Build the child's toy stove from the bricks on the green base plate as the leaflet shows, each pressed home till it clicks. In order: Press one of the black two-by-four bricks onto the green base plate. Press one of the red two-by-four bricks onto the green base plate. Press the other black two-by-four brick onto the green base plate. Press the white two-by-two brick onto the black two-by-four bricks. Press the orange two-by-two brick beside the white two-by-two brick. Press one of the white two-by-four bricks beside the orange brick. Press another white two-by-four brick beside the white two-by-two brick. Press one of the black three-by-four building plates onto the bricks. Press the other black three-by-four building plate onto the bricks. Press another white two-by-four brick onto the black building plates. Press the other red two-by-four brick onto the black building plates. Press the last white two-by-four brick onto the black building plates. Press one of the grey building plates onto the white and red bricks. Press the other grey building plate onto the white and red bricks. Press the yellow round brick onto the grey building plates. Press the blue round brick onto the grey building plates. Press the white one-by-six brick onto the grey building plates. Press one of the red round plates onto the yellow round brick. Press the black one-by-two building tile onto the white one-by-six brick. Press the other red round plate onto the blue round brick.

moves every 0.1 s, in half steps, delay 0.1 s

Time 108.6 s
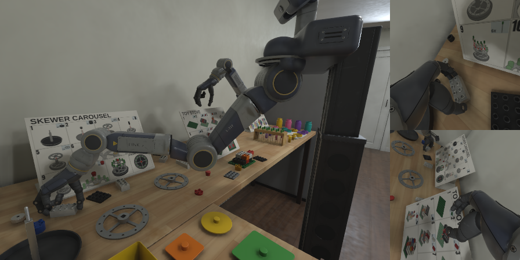C513 R518520496500600500405501469038t515520625i524573626m506573626r490540566l478539559e587520542 L407591373501600500597499523066t515494625i524413626m506414625r490460567l478461560e509550386

Li500504500m500505500
Lt500501500i500505500m500501500
Li501500500m500499500
Lt500488500i500504500m500505499r500500498l501500499
Lt501473497i499510499m500512498r500500497l501500497
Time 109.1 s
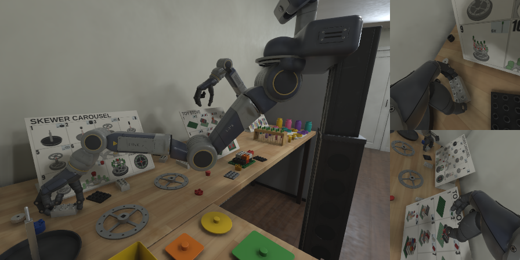C513 R517520496500600500405501469038t515520625i524573626m506573626r490540566l478539559e587520542 L407591373501600500597499523063t515494625i524417626m506416625r490460567l478461560e509550386

Lt502465493i498516498m500517496
Lt502467494r500500497l501500497
Lt502466493i499518498m499519496r500500497l501500497
Lt502467493
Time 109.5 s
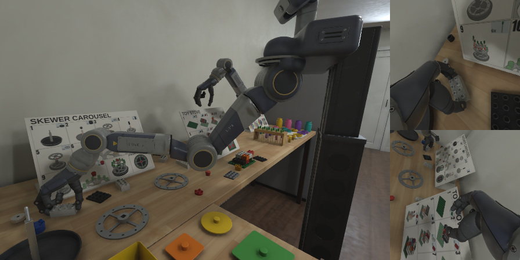C513 R517520496500600500405501469038t515520625i524573626m506573626r490540566l478539559e587520542 L407591373501600500597499523058t515490625i524417625m507417625r490460563l479461557e509550386

Lr500500497l500500498
Lr500500497l500500498
hold
Lr500499497l500499498
hold
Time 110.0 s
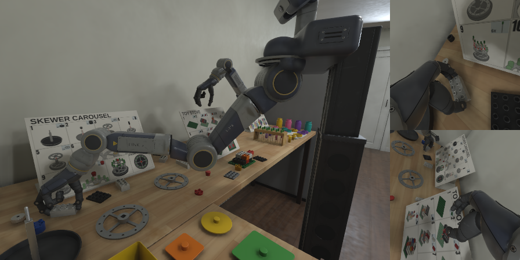C513 R518520496500600500405501469038t515520625i524573626m506573626r490540566l478539559e587520542 L407591373501600500597499523058t515490625i524418626m506418625r490460559l479461553e509550386

L502496500
Lr499499499l500499499
hold
hold
L504482501r500498499l500499499
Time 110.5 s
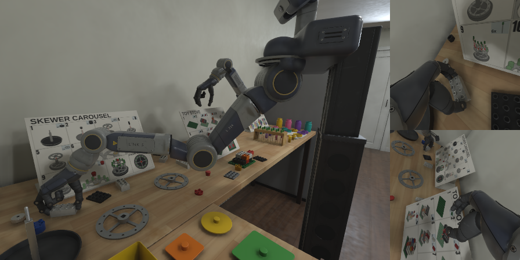C513 R517520496500600500405501469038t515520625i524573626m506573626r490540566l478539559e587520542 L407590373501600500597499523058t515490625i524418626m506418625r490459557l478459552e509550386

L509466504
L522458513500504502500
L539460526500508500500
L559466539500512500500
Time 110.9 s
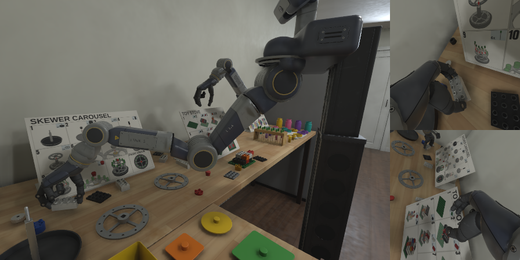C513 R517520496500600500405501469038t515520625i524573626m506573626r490540566l478539559e587520542 L409585374500600500598500522058t515490625i524418626m506418625r490457556l478458551e510551387

L578476551500514500500
L588486559500516498500
L591492560500516498500
L589496561502516500500
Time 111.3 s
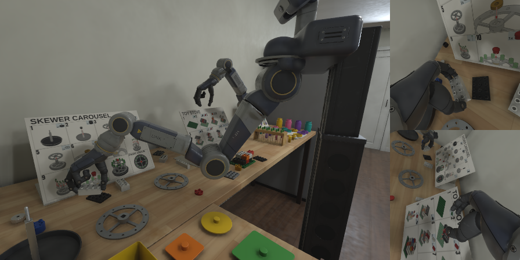C513 R518520497500600500405501469038t515520625i524573626m506573626r490540566l478539559e587520542 L424579385500600499599500512058t515490625i524418626m506418625r490457556l478458551e521559390

L589500561501516498500
L591502560500516498500
L591502560500516498500
L591500560501514498500
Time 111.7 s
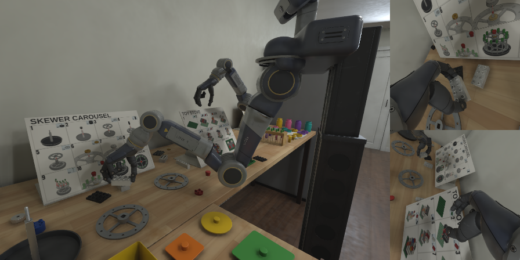C513 R518520497500600500405501469038t515520625i524573626m506573626r490540566l478539559e587520542 L444579398500600499600500500058t515490625i524418626m506418625r490457556l478458551e537567391

L589500561502514500500
L589500561500514500500
L591498560500514498500
L591498560501514498500
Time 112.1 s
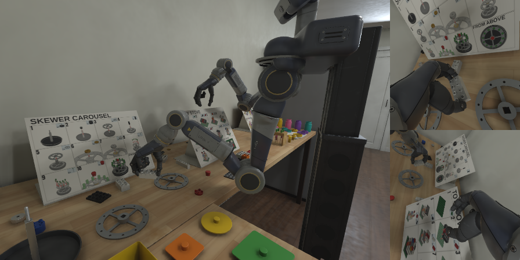C513 R518520497500600500405501469038t515520625i524573626m506573626r490540566l478539559e587520542 L464579412499600500599501489058t515490625i524418626m506418625r490457556l478458551e551571388

L588498559501514498500
L588496559500514498500
L588496559500512500500
L590496557502512500500
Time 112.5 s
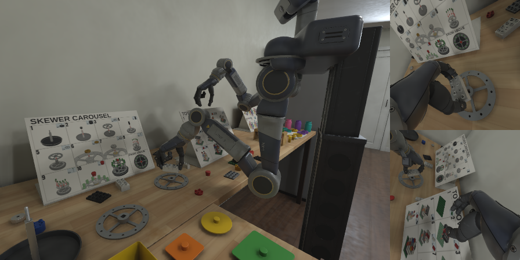C513 R518520497500600500405500469038t515520625i524573626m506573626r490540566l478539559e587520542 L483578426500600500598500478058t515490625i524418626m506418625r490457556l478458551e562571384

L590494557501514498500
L590494557500516498500
L590496557500516500500
L591496554502516500500
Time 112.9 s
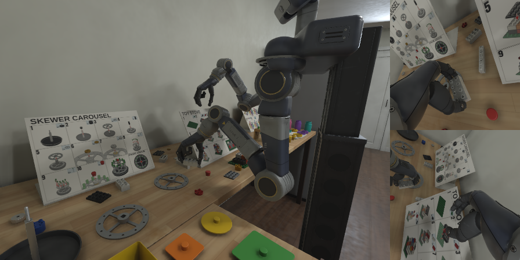C513 R518520497500600500405500469038t515520625i524573626m506573626r490540566l478539559e587520542 L503577439500600500595500468058t515490625i524418626m506418625r490457556l478458551e566571379

L591496554501516498500
L591498552500518498500
L593498552500518500500
L593498552500520500500
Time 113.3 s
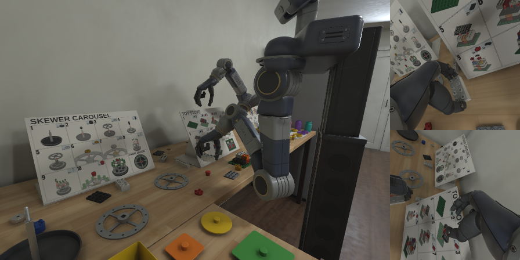C513 R518520497500600500405500469038t515520625i524573626m506573626r490540566l478539559e587520542 L524576451500600500590500456058t515490625i524418626m506418625r490457556l478458551e564571378

L593498552500520498500
L594498549500522498500
L594500547502522500500
L587500545502520500500
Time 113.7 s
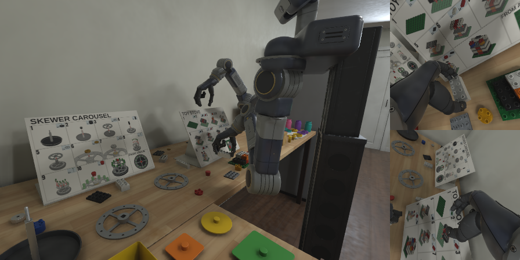C513 R518520497500600500405500469038t515520625i524573626m506573626r490540566l478539559e587520542 L544576463500600500582500443058t515490625i524418626m506418625r490457556l478458551e558571385

L577500539500518498500
L556500528500514498500
L535502516502510500500
L518500506
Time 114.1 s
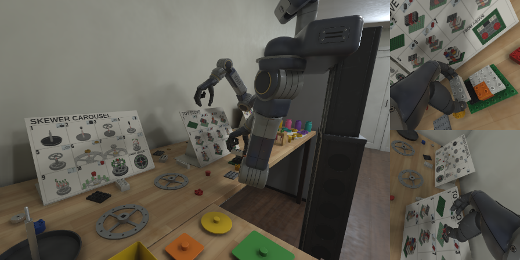C513 R518520497500600500405500469038t515520625i524573626m506573626r490540566l478539559e587520542 L561576472500600500574500433058t515490625i524418626m506418625r490457556l478458551e554570396

Lt503466493i498518497m500518496
hold
hold
L500500498
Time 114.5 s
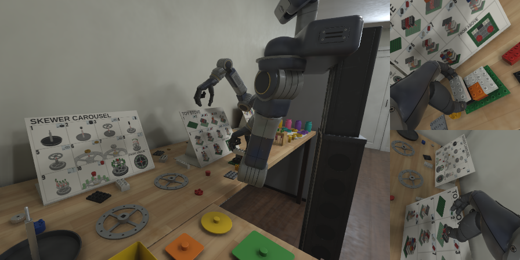C513 R518520497500600500405500469038t515520625i524573626m506573626r490540566l478539559e587520542 L563577473500600501572500431058t516490625i523418625m506418625r490457556l478458551e554570396

hold
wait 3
L499500496
hold
hold
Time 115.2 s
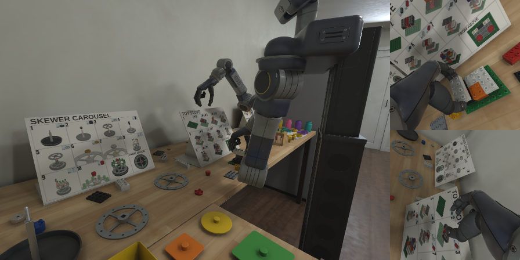C513 R518520497500600500405500469038t515520625i524573626m506573626r490540566l478539559e587520542 L563577473500600501572500431058t516490625i523418625m506418625r490457556l478458551e554570396

hold
L499502496498502499500
L499504496496502499500
L500512498496502501500
L500520498
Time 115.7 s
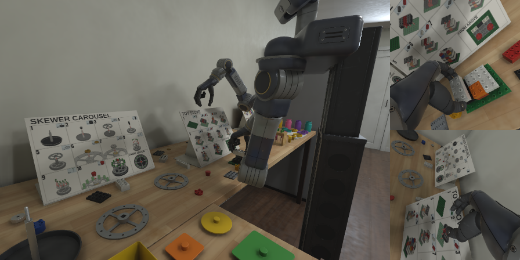C513 R518520497500600500405500469038t515520625i524573626m506573626r490540566l478539559e587520542 L563578473501600499572499430058t516490625i523418625m506418625r490457556l478458551e554570396

L501524498
L501522498
L502514500t501465493m500517496
L505506503
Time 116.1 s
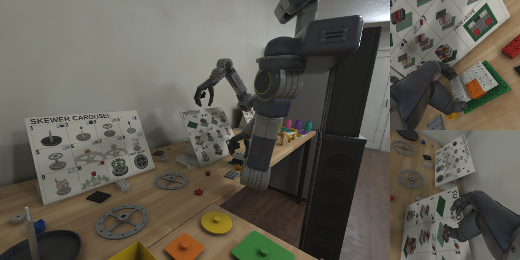C513 R518520497500600500405500469038t515520625i524573626m506573626r490540566l478539559e587520542 L562583473500600498571498430058t516490625i523418625m506418625r490457556l478458551e555571393

hold
L504500499
L501502498
L501506498
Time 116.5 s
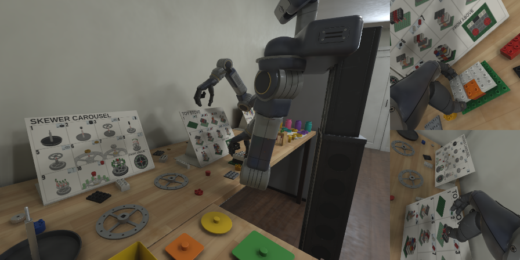C513 R518520497500600500405500469038t515520625i524573626m506573626r490540566l478539559e587520542 L563583473500600498571499430058t515490625i523418625m507418625r490457556l478458551e555571393

L501508498
L501512498
L501516498
L501520496
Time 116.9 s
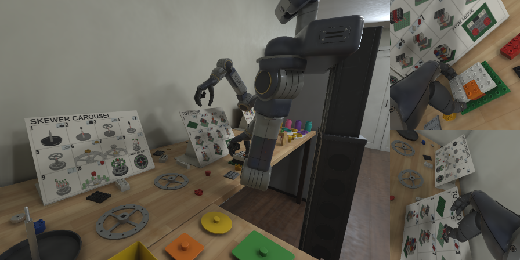C513 R518520497500600500405500469038t515520625i524573626m506573626r490540566l478539559e587520542 L563584474500600499571499430058t515491625i523418625m507418625r490457556l478458551e555571392

L501524496
L501526498
hold
hold
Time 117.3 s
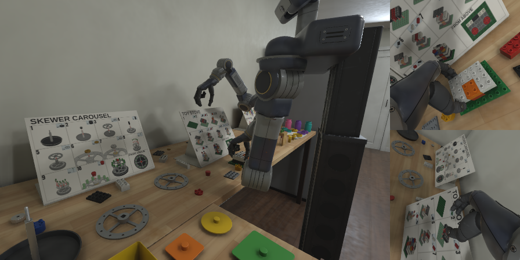C513 R518520497500600500405500469038t515520625i524573626m506573626r490540566l478539559e587520542 L563585474500600499571499430058t515491624i523419625m507419624r490457556l478458551e556571391

hold
L501510496
L501502496500500498500t502473496i499512499m499512498
L501502498t500491500i500504500m500504500
R501498498 L501502498500500500500t500501500i500499500m500499500
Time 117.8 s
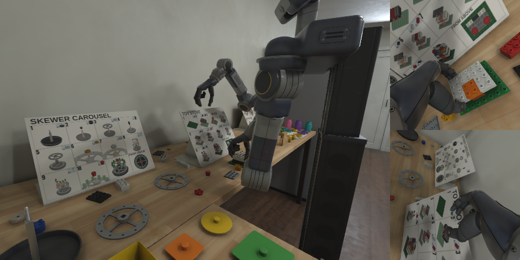C513 R518520497500600500405500469038t515520625i524573626m506573626r490540566l478539559e587520542 L563585474501600499571499430058t515491624i523419625m507419625r490457556l478458551e556571391

Lt500502500i500498500m500498500
Lt500503500i500497500m500497500
Lt500504500i500496500m500496500
Lt500504500i500494500m500494500r500502503l500502504
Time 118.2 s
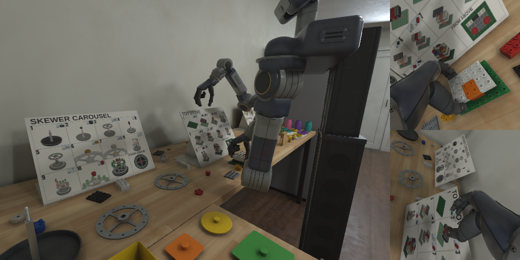C513 R518520497500600500405500469038t515520625i524573626m506573626r490540566l478539559e587520542 L563585474501600499571499430063t515494624i523416625m507416625r490457556l478458551e556571391

Lt500501500r500503504l500501503
L500498498r500501505l501502506
L500490498r500501503l501500503
L501478498l500500503
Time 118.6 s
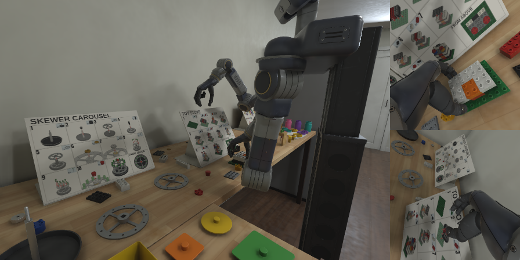C513 R518520497500600500405500469038t515520625i524573626m506573626r490540566l478539559e587520542 L563585474501600499571499430072t515497624i523411625m507411625r490459560l478460554e556571391

L501464498t501499500r500500502l500500502
L501456498r500500502
L501470498r500500502
Lr500500502l501500501
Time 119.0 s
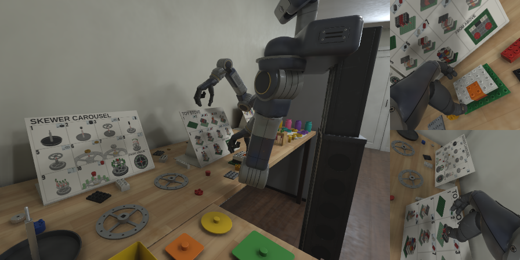C513 R518520497500600500405500469038t515520625i524573626m506573626r490540566l478539559e587520542 L563578474501600499571499430071t515496624i523410625m507410625r490459563l478460558e554570396

L500498498r500500502
Lr500500502
Ll500501501
hold
Lm500501500
Lt500504500i499495501m499512498
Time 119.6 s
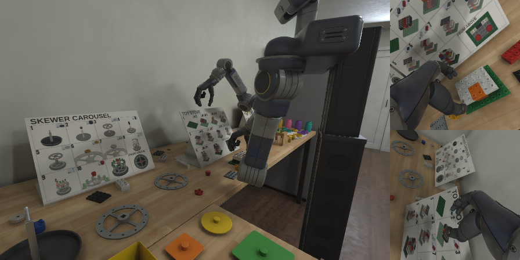C513 R518520497500600500405500469038t515520625i524573626m506573626r490540566l478539559e587520542 L563577474501600499571499430071t515496624i523410625m507410625r490460566l479461559e554570397

Lt500510500i496490500m498531483
Lt500514499i494486499m499543461
Lt500512498i494490498m501531456
Li496494498m501514469
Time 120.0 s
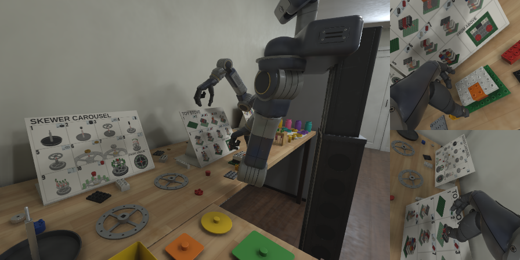C513 R518520497500600500405500469038t515520625i524573626m506573626r490540566l478539559e587520542 L563577474501600499571499430069t515508624i519397625m505450598r490460566l479461560e554570397

hold
Li499497499m500501495
hold
hold
